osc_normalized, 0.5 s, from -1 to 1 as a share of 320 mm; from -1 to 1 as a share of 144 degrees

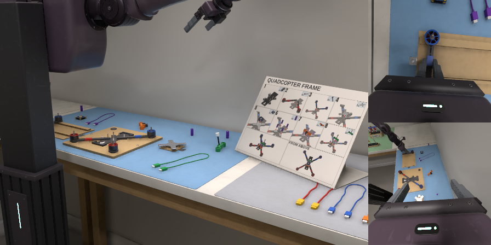R 462 -283 442, 21 75 -63, 97 -25 2, 110. L 363 419 26, 38 -5 -92, -14 -99 0, 15. Base. Camera -895 -925 494, 86 44 -26, 46 -89 -1

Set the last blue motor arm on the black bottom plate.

[0.000, 0.000, 0.000, 0.000, 0.000, 0.000, -1.00, 0.002, -0.021, 0.124, 0.000, 0.001, 0.005, 0.99, 0.000, 0.000, 0.000]
